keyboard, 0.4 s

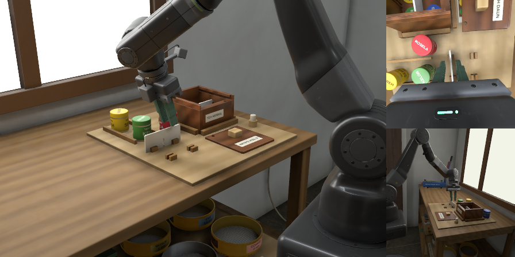R -66 396 1091, 22 95 21, 69 1 -72, 24. Base. Camera 474, 0 36 93, 100 1 0

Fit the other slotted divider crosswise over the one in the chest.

> d1 f13 s1
